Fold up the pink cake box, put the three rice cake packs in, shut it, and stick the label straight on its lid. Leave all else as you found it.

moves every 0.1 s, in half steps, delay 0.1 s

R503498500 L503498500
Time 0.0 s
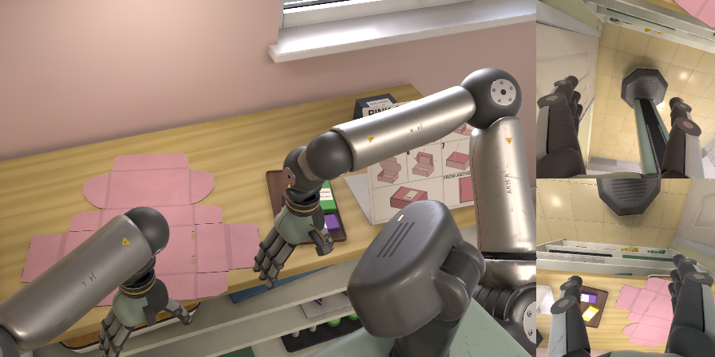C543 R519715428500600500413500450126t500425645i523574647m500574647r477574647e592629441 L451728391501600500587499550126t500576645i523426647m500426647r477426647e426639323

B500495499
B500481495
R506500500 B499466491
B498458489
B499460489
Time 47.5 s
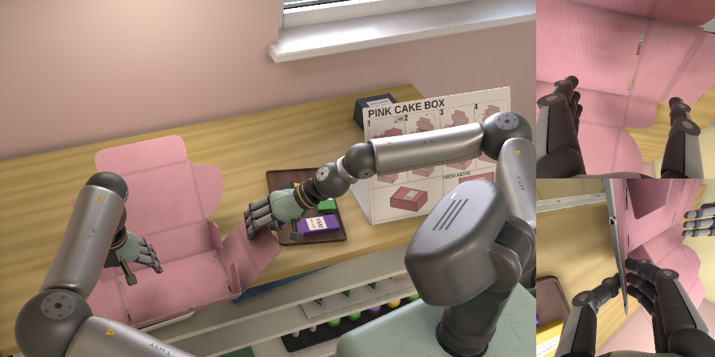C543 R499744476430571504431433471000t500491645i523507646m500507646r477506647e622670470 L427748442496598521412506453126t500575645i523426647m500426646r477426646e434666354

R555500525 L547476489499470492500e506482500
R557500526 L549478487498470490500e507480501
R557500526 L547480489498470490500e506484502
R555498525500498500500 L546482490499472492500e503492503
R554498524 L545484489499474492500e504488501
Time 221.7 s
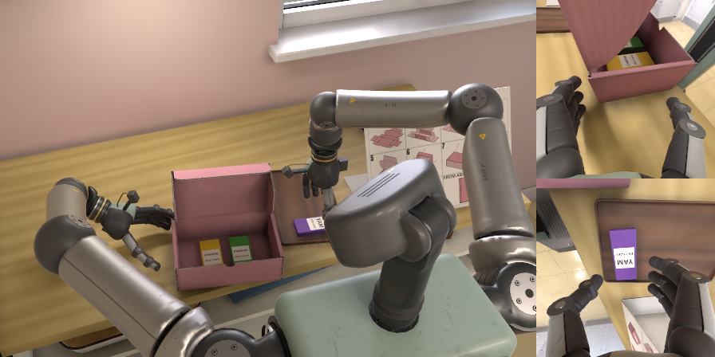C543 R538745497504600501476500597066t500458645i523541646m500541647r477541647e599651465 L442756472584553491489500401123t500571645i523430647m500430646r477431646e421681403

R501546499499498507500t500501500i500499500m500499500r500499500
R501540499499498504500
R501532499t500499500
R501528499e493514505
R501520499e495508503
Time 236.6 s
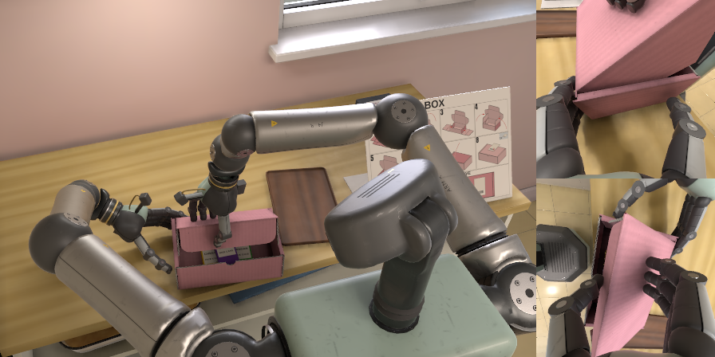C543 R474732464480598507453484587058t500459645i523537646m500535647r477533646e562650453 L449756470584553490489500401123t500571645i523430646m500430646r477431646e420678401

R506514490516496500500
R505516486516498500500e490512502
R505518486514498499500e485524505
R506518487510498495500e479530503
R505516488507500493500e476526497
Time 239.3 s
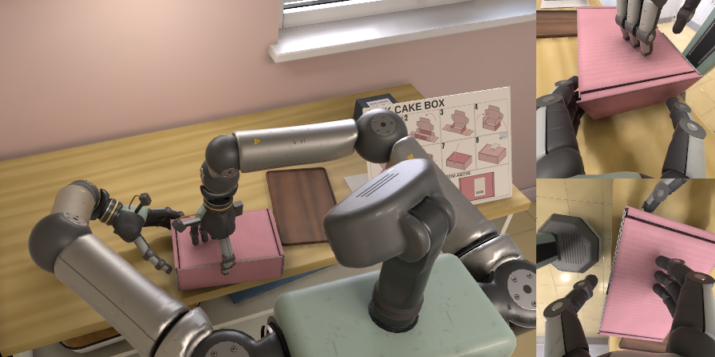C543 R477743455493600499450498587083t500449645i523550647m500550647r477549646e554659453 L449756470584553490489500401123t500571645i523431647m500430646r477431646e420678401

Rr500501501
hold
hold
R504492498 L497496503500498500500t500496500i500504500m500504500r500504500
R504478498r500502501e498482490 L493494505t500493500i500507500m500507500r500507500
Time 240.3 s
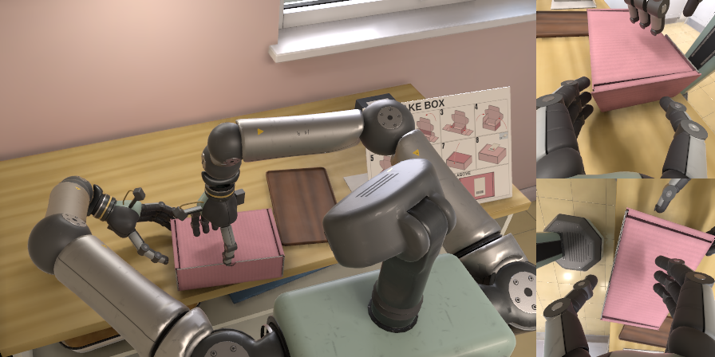C543 R479734456493600499448498586083t500449645i523550647m500550647r477550647e557651451 L445753473584553494492500400098t500560645i523444647m500444647r477445647e420678401

R569474516516482503500 L479432521t500493500i500512500m500512500r500512500
R580474509513474503500 L479432524t500492499i500512500m500512500r500512500
R591474500509466502500e592474523 L482442529503500500500t500491499i500512500m500512500r500512500
R604476494504458501500e606476519 L493466542514498502500t500491500i500512500m500512500r500512500
R613476490503454500500e617482516 L500488554530494505500t500490500i500512500m500512500r500512500
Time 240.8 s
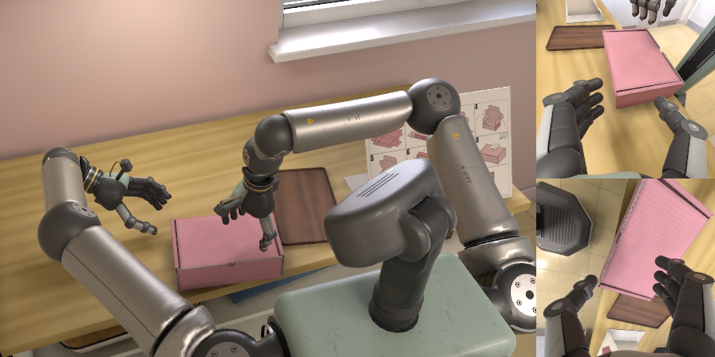C543 R498727459489599510432485572083t500449645i523550647m500550647r477549647e578643457 L439738480584553494492501400072t500551645i523461647m500461647r477462647e424676405

R600480487501458501500e604492509 L512500562552488511500t500490500i500511500m500511500r500510500
R580482485501464501500e587494502 L517502566570484514500t500490500i500505500m500505500r500505500
R560488486501474499500 L518500564582482516500t500489500i500504500m500504500r500504500
R543492490501482499500 L521502561583480515500t500488500r500502500
R528496495500488500500 L522504562585480516500t500495500i500501500m500501500r500501500
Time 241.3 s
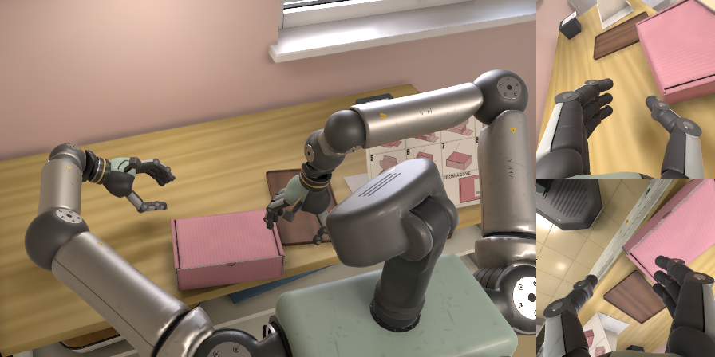C543 R522723456484598508411482543083t500449645i523550647m500550647r477549647e605640458 L441737498577555531499550413047t500538645i523474647m500473647r477474647e418675398

R517496499500492500500 L524508561583480518500t500493498i500505499m500505499r500504499
R510498498 L525506559579482516500t500499500i500501500m500501500r500501500
L525506554573482514500t500496500
L516504533550488507500t500494500i500502500m500502500r500502500
L508502512524494503500t500485496i500506498m500507498r500507498
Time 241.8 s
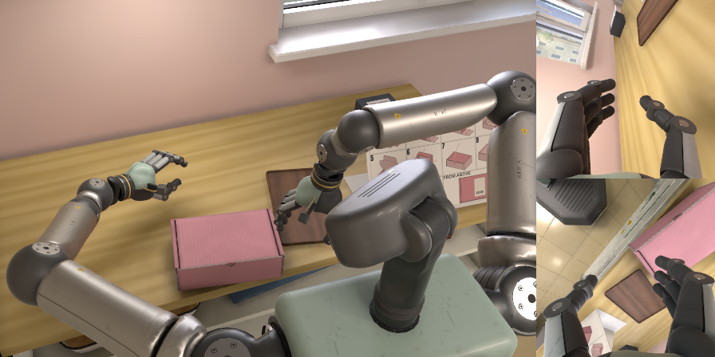C543 R526722455484598507409482537083t500449645i523550647m500550647r477549647e610640458 L447738516562525574498595469036t500530645i523477646m500476646r477476646e413687391

Lt500499500i500499500m500499500r500499500
Lt500501501
L504496498t500505502
hold
hold
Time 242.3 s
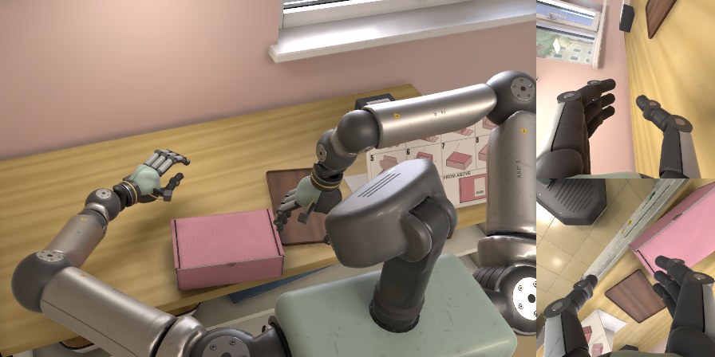C543 R526722455484598507409482537083t500449645i523550647m500550647r477549647e610640458 L447738518560518578498598479031t500525645i523477646m500476646r477477646e413691391

Li500499500
B502497497
B506489488
B512478476
B518467465
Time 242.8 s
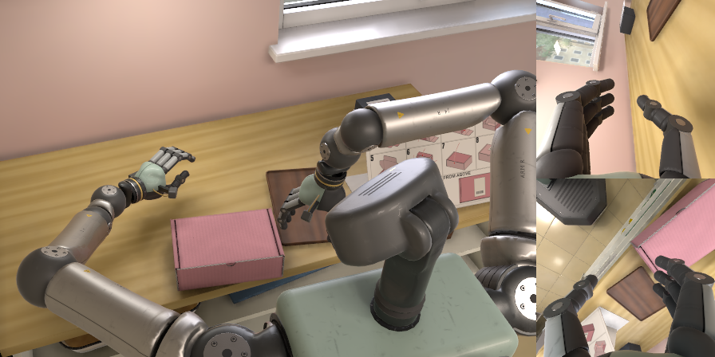C543 R529722458485598508410483539083t500449645i523550647m500550647r477549647e613640459 L453738522562517577498598479033t500526645i523476646m500476646r477476646e416691395

B524456455
B527450448
B528447444
R498496493 B528446443
B527449446
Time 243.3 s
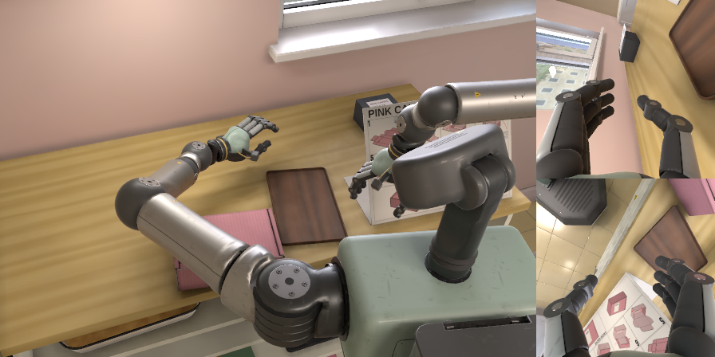C543 R573722481486598510419483556083t500449645i523550647m500550647r477549647e651640465 L510739559575518563493598480033t500526645i523475646m500476646r477476646e445691437

B524453450
B521460457
L498498496 B516470467
B510481479
B504492491
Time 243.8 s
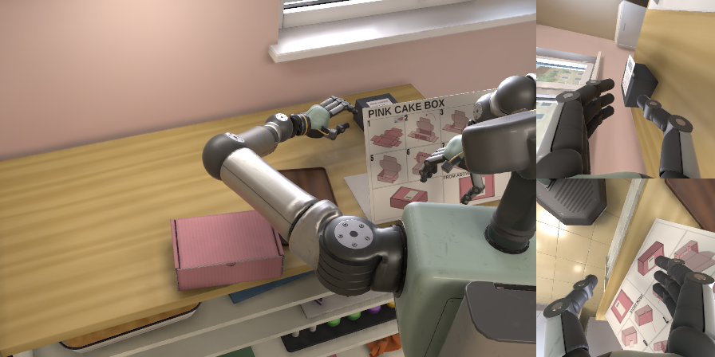C543 R612722493487598513429482568083t500449645i523550647m500550647r477549647e688640464 L562739579584519551490598481033t500526645i523475646m500476646r477476646e481691472

hold
hold
hold
hold
hold
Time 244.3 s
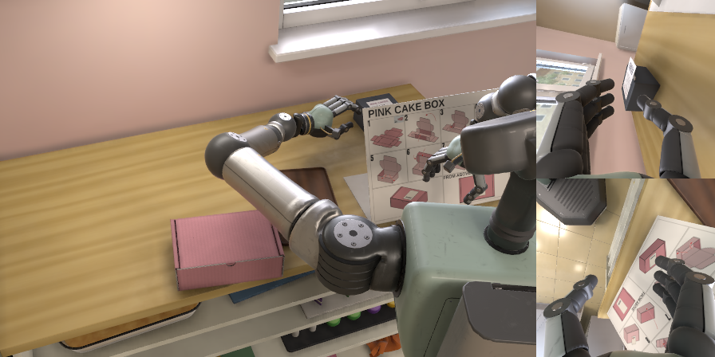C543 R612722493488598513429483568083t500449645i523550647m500550647r477549647e691640464 L562739579585518550490598481033t500526645i523475646m500476646r477476646e484691475

hold
hold
hold
hold
L511502499t500498500i500501500m500501500r500501500
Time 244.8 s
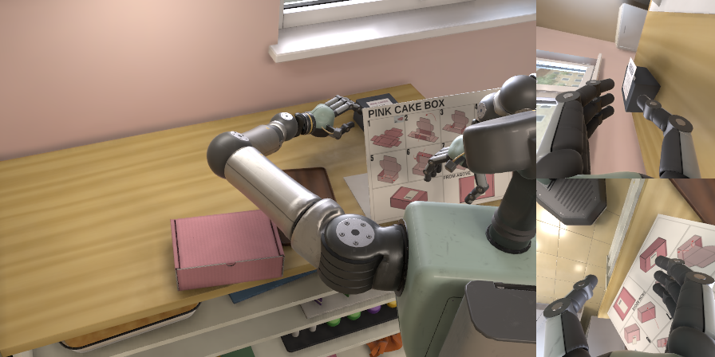C543 R612722493488598513429482568083t500449645i523550647m500550647r477549647e691640464 L563738580585518550490598481033t500526645i523475646m500476646r477476646e484691475

L526508501t500495500i500505500m500504500r500504500
L540514503
L551520505t500498499i500501500m500501500r500501500
L557524505500498500500t500493498i500503499m500503499r500503499
L558522506t500499500i500499500m500499500r500499500
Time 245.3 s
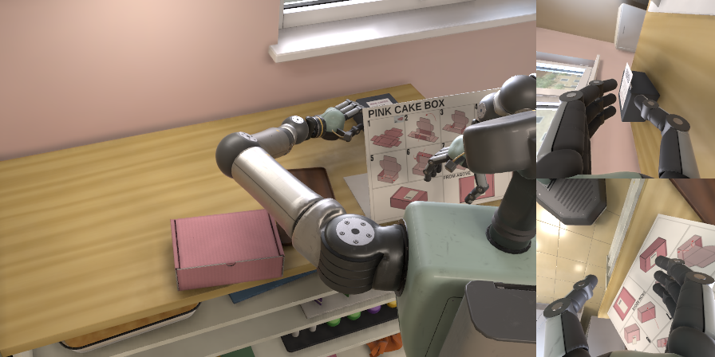C543 R612722493488598513429482568083t500449645i523550647m500550647r477549647e691640464 L572743581585518550490598481026t500522645i523479646m500479646r477479646e489693478

L553520504t500495499i500503500m500502500r500502500
L544516504t500492497i500505499m500504499r500504499e535512521
L528510501t500490497i500506499m500506499r500506499
L514502499t500504502i500499501m500500501r500500501
Lt500507503i500497501m500498501
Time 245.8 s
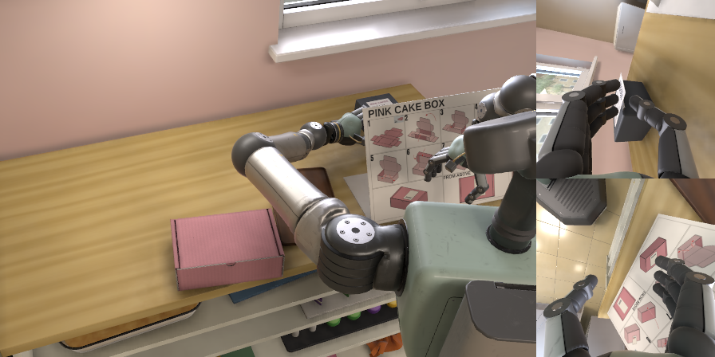C543 R612722493488598513429482568083t500449645i523550647m500550647r477549647e691640464 L583747583584518551490598481012t500513642i523484646m500483645r477483645e497697483

Lr500497501
hold
hold
L513500503501498501500
L525502508
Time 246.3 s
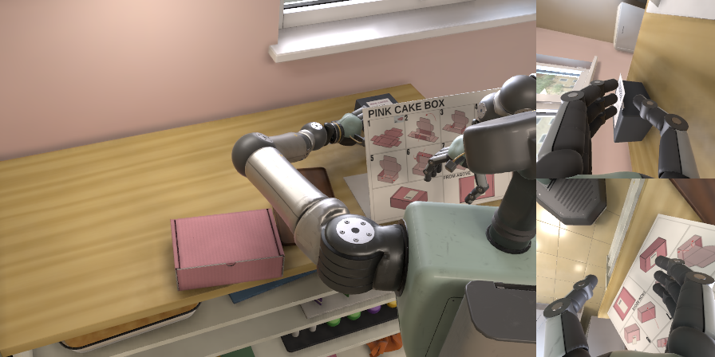C543 R612722493488598513429482568083t500449645i523550647m500550647r477549647e691640464 L583748583584518551490598481023t500521645i523481647m500480646r477481647e497697483

L533504511
L535502515
L531500517501500499500
L526498515
L522496517
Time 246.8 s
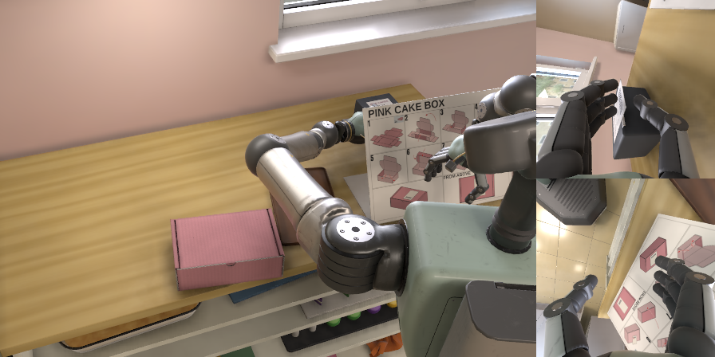C543 R612722493488598513429482568083t500449645i523550647m500550647r477549647e691640464 L592749587584518551491598482023t500521645i523481647m500480646r477481647e504700486

L519494517
L515498510
L509498508
hold
hold
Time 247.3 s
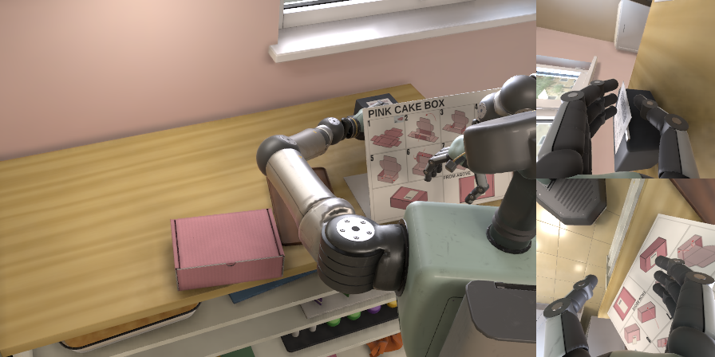C543 R612722493488598513429482568083t500449645i523550647m500550647r477549647e691640464 L596748592584517551491598482023t500521645i523481647m500480646r477481647e510702489

L500498497
hold
Lt500493501m500504501
Lt500491499m500506499
Lt500491499m500507499
Lt500489498m500508498
Lm500507498
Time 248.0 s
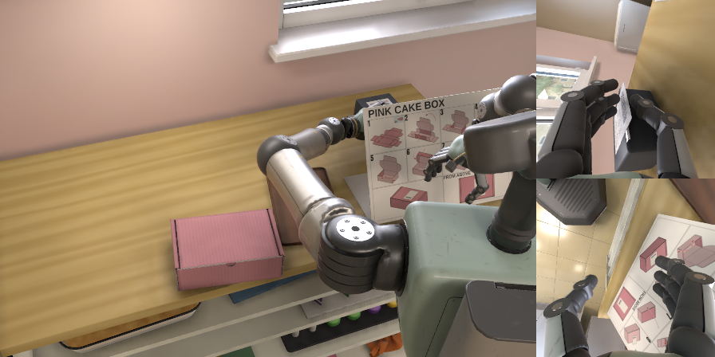C543 R612722493488598513429482568083t500449645i523550647m500550647r477549647e691640464 L596749592584517551491598482011t500514645i523481647m500485646r477481647e510702489

Lm500507498
Lm500507498
hold
Lt500498499m500507498
Lt500496498m500507497
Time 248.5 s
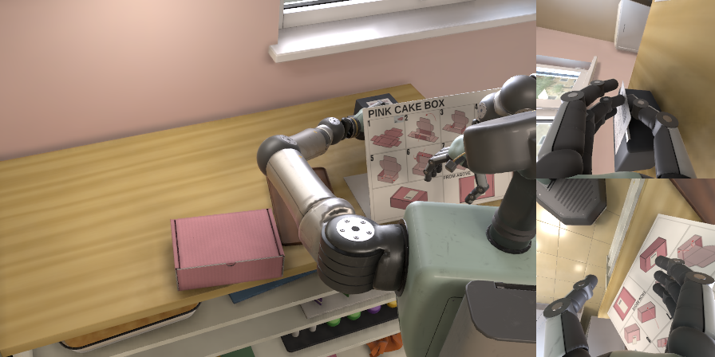C543 R612722493488598513429482568083t500449645i523550647m500550647r477549647e691640464 L596749592584517551491598482000t500508644i523481647m500492645r477481647e510702489

Lt500496497m500508496
Lt500495497m500508496
hold
Lt500494497m500508496
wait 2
L498498496
hold
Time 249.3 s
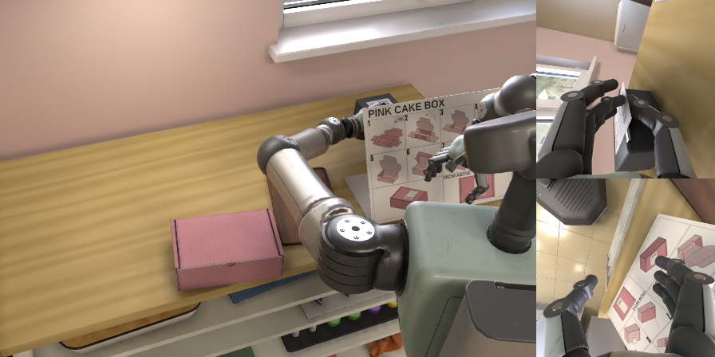C543 R612722493488598513429482568083t500449645i523550647m500550647r477549647e691640464 L596749592584517551491598482000t500507643i523481647m500493644r477481647e510702489

hold
L498494496497498497500
L497488497494498498500
L497482500491500495500
L496474502490500491500
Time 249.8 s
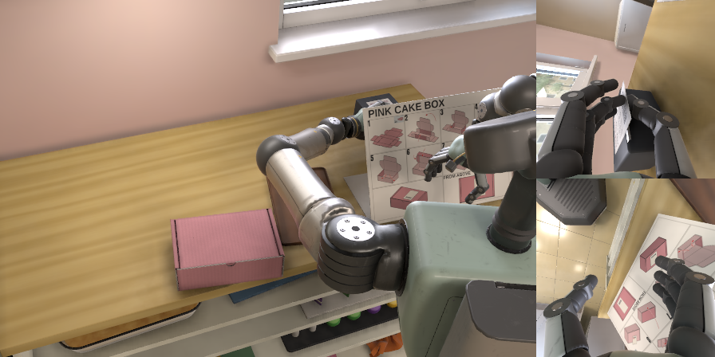C543 R613722493488598513429482568083t500449645i523550647m500550647r477549647e691640464 L596748592584518552492598480000t500507643i523481647m500493644r477481647e510702489

L496474502488498489500
L499470501485498490500t500499500m500506498
L500470503488500489500t500498500
L499472504491500492500e506494502
L497474503493500493500t500497500m500507497e507492504
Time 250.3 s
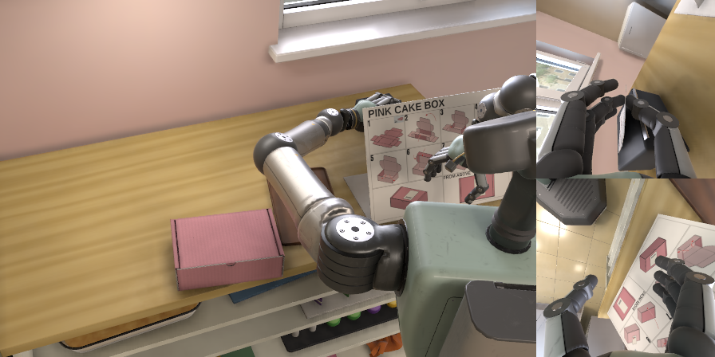C543 R612722493488598513429482568083t500449645i523550647m500550647r477549647e691640464 L595741593585515550501595469000t500508644i523481647m500493645r477481647e508701488

L498470506494498492500t500496500m500508496
L497468503495498493500t500495499
L500466500497498495500
L500462497500498494500
L501462493502498494500
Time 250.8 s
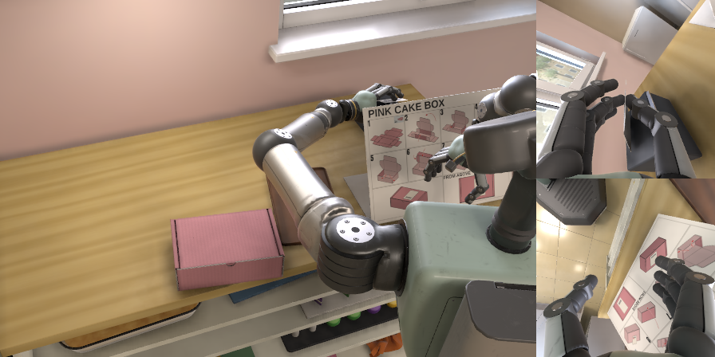C543 R612722493488598513429482568083t500449645i523550647m500550647r477549647e691640464 L594733595585513551508593464000t500507645i523481647m500493645r477481647e507698488

L499464492504498496500
L498470490505498497500
L495480490507498498500
L492486491507498498500
hold
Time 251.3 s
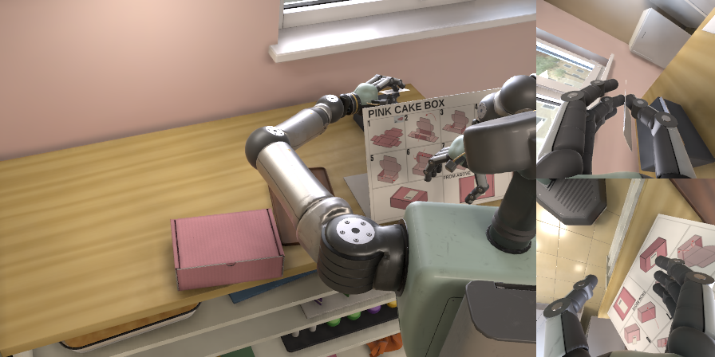C543 R612722493488598513429482568083t500449645i523550647m500550647r477549647e691640464 L593725593585508553512594467000t500507645i523480647m500493645r477481647e503695487

L498496496
hold
hold
hold
hold
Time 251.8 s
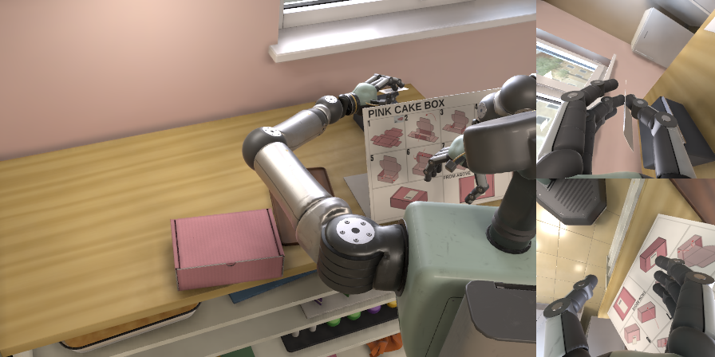C543 R612722493488598513429482568083t500449645i523550647m500550647r477549647e691640464 L593724593584506553513594469000t500507645i523480647m500493645r477481647e502695486

L503498497
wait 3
B499501503
B498504512
B495509526
B492513539
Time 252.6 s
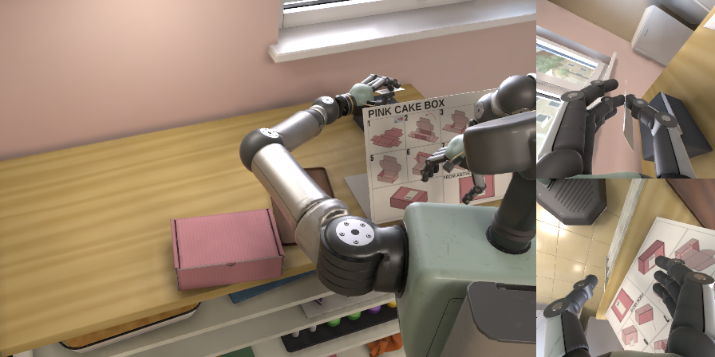C543 R609722493487598512428482567083t500449645i523550647m500550647r477549647e689640465 L587724592583507556513594469000t500507645i523480647m500493645r477481647e500695484

B489517551
B487520561
B485522567
B484523571
B484523573
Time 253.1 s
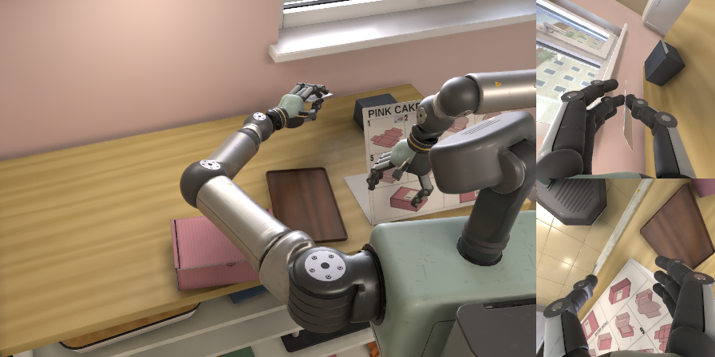C543 R575722486485598509415482549083t500449645i523550647m500550647r477549647e662640476 L531724578569506572520594473000t500507645i523480647m500493645r477481647e473695457

B485522572
B485522570
B487520563
L504498498 B489517553
B491514544
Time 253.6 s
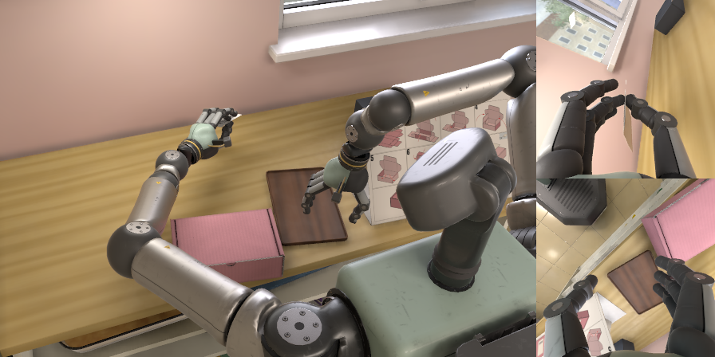C543 R538722469484598506405483526083t500449645i523550647m500550647r477549647e624640482 L472724546548506587526594479000t500507645i523480647m500493645r477481647e447695414

B494510531
B497506517
hold
hold
hold
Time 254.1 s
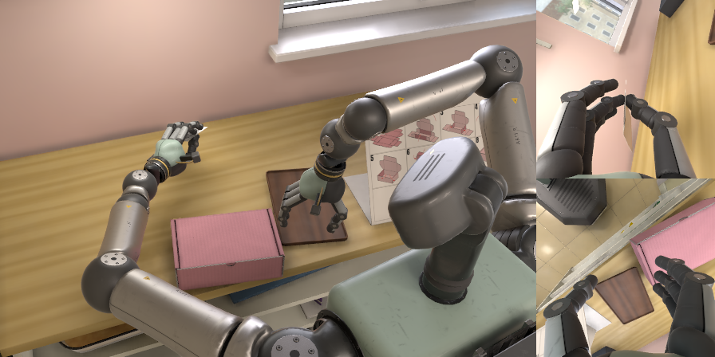C543 R528722462483598504403483518083t500449645i523550647m500550647r477549647e610640481 L456725534541506591528594481000t500507645i523480647m500493645r477481647e440696396

hold
hold
hold
hold
hold
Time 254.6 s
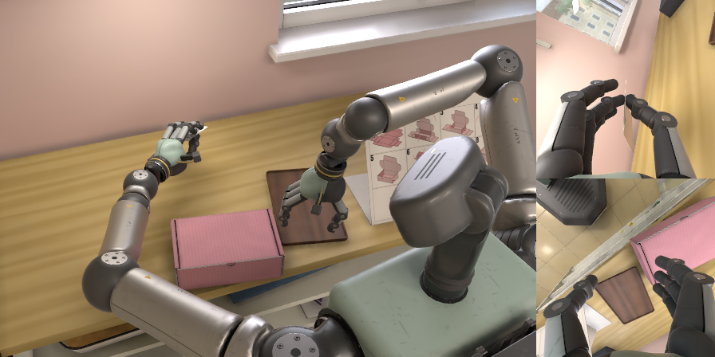C543 R528722462483598504403482518083t500449645i523550647m500550647r477549647e610640481 L456724534541506591528594481000t500507645i523480647m500493645r477481647e440695396

R500498503 L508498488500504500500
R498498506500502497500 L513498474500508500500
R495500509498504496500 L517498456500512500500
R490498515498504496500e484490491 L523500438499518501500
R487498521500504494500e481478483 L531500423499524501500
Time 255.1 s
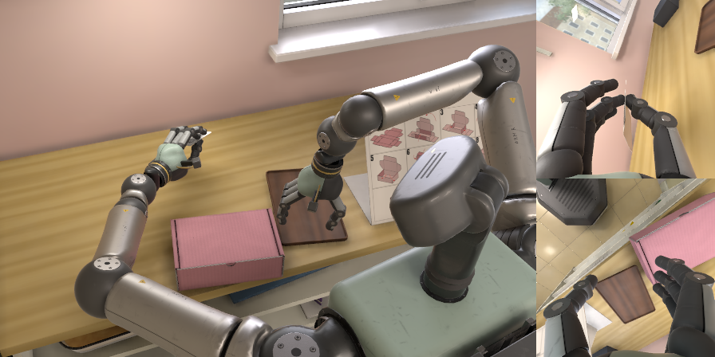C543 R527722464485599503403485520083t500449645i523550647m500550647r477549647e608640481 L460725527547507588526594479000t500507645i523480647m500493645r477481647e437695392

R484496524498506493500e474484485 L537498410497530500500
R483498528498508493500 L541500400497534500500
R481498531499508492500 L545502395497534500500e481484452
R481498531498506490500e459490483 L546502391497536500500
R479498532497506492500e459482474 L548500388499538501500
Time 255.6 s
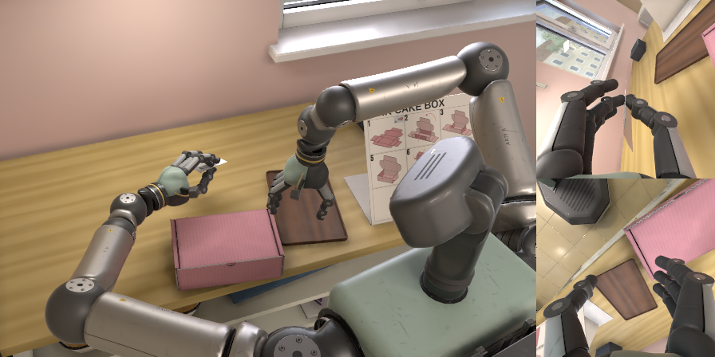C543 R521722471493600502404493526083t500449645i523550647m500550647r477549647e601637477 L470725501570509571519593470000t500507645i523480647m500493645r477481647e431691378

R481496531498508493500 L546500391499538501500
R485496529499508492500 L545502398497536500500
R487498526498506493500 L540502410497532500500
R487498523500504494500 L536500420497528500500
R490498518498504496500 L530500436497522500500
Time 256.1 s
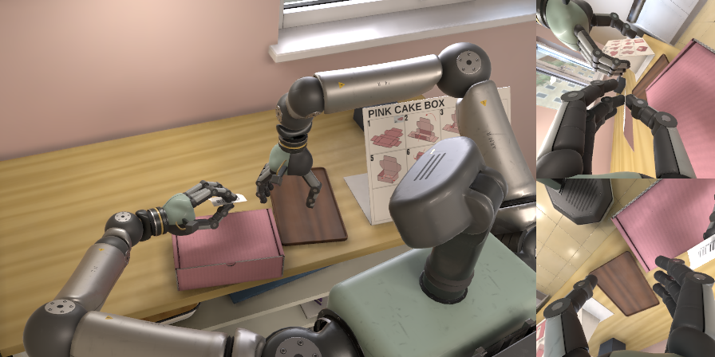C543 R516722479501600499405501532083t500449645i523550647m500550647r477549647e591635472 L482726474588510547509593464000t500507645i523480647m500493645r477481647e428687365

R494498513500504497500 L522500450499516501500
R498500509500502497500 L514498472499510501500
L509498487500506500500
Le502496510
hold
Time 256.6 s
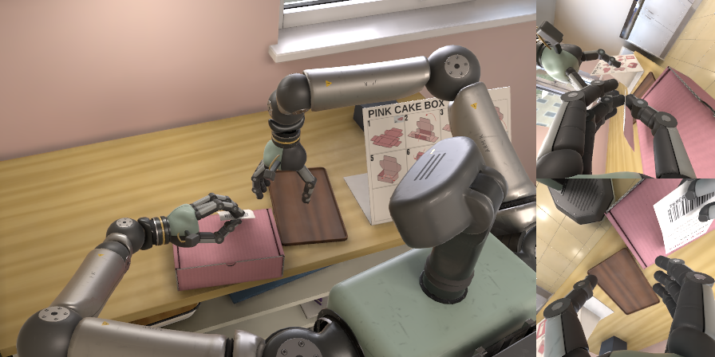C543 R514722482503600499406504534083t500449645i523550647m500550647r477549647e586635471 L486726464592510537505593463000t500507645i523480647m500493645r477481647e427685361

L503498500
hold
hold
hold
R501500499 L503506500497498500500
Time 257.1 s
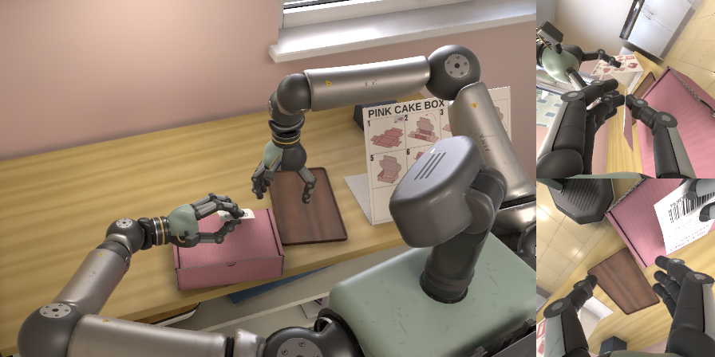C543 R514722482503600499406504534083t500449645i523550647m500550647r477549647e586635471 L486726464592510537505593463000t500507645i523480647m500493645r477481647e428684361

R499500499500502500500 L503516497494498500500
R494502498500504500500 L501524496493496499500
R490504496500504500500 L501526496491496498500
R486506495501506501500 L502524494489496498500
R486506495501508501500 L505520494486498498500
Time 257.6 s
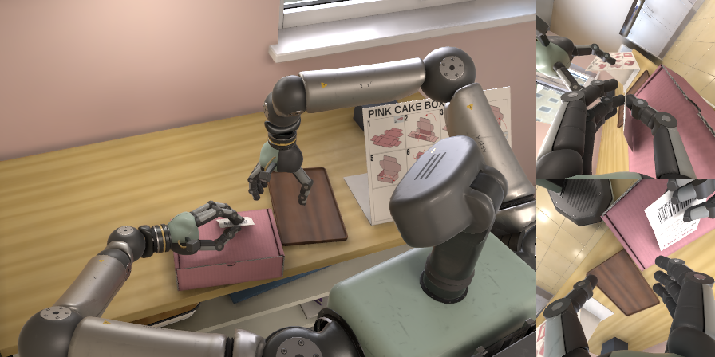C543 R512723481503600499407504537083t500449645i523550647m500550647r477549647e584636471 L485732464592511539507590457000t500507645i523480647m500493645r477481647e427686361

R484508494500508500500 L505514494484500497500
R484508494500508500500 L504510493481500497500
R486508495500508500500 L504510493480500496500
R486508495501506501500 L504510493480500496500
R486506495501506501500 L505510494479502497500
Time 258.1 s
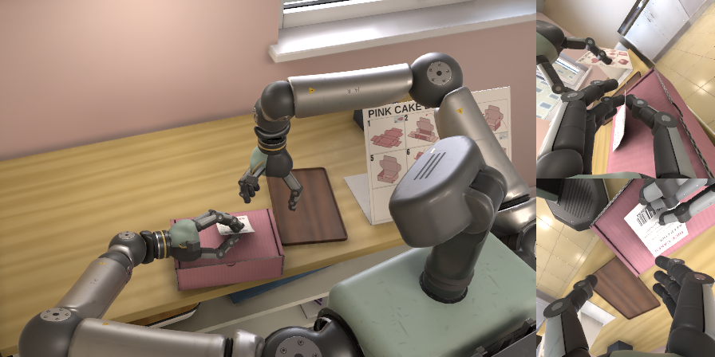C543 R507725480504600499410504544083t500449645i523550647m500550647r477549647e578639470 L486737462592514537511581443000t500507645i523480647m500493645r477481647e427687361

R488504495499506501500 L505510494479502497500
R494504498 L504506496483500498500
R499502499500502500500 L503504497487500499500
hold
R501498499
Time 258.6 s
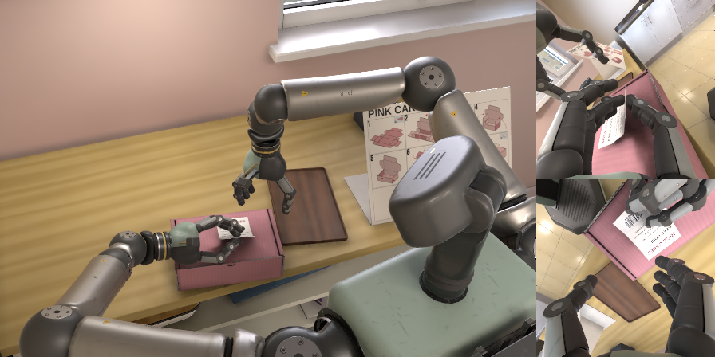C543 R504726480503600498412504547083t500449645i523550647m500550647r477549647e575640469 L486739461592518534512571430000t500507645i523480647m500493645r477481647e428687362

L504498498500500500500
hold
hold
hold
hold
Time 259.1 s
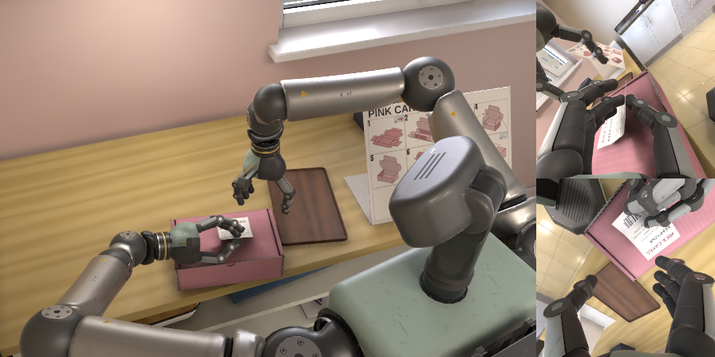C543 R504726480503600498412504547083t500449645i523550647m500550647r477549647e575640469 L486739461593518534512571430000t500507645i523480647m500493645r477481647e428687362

hold
R504496501
hold
R504498498
hold
R500506497
R495516493e487508497
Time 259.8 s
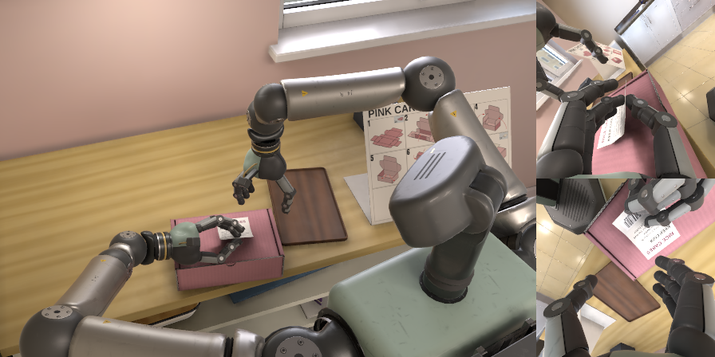C543 R504726480503600498412504547083t500449645i523550647m500550647r477549647e575640469 L486739461593518534512571430000t500507645i523480647m500493645r477481647e428687362

R489530488500498500500e481514497
R484542485500496500500
R484546485500496500500
R488542487
R494534489500498503500
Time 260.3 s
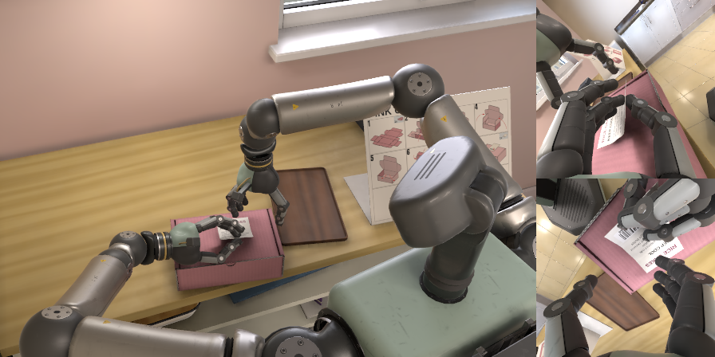C543 R500735477504600498411504545083t500449645i523550647m500550647r477549647e571645469 L486739461593518534512571430000t500507645i523480647m500493645r477481647e428687362

R497524492
R501516496
R500514497500500500500
R501512499
R503510500
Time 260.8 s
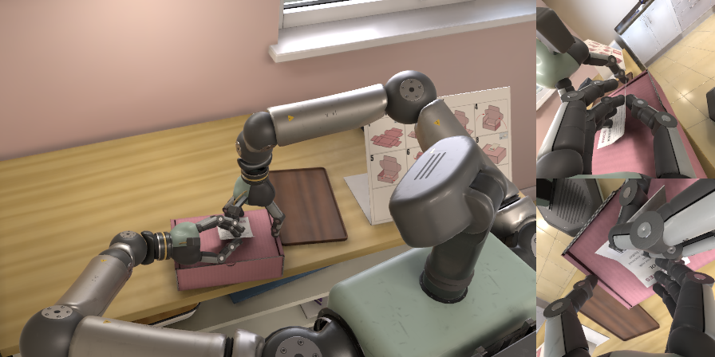C543 R498742476503600499410503544083t500449645i523550647m500550647r477549647e569649471 L486739461593518534512571430000t500507645i523480647m500493645r477481647e428687362

R504510498
R504510498i500501500m500501500
Rr500501500
R504510498
hold
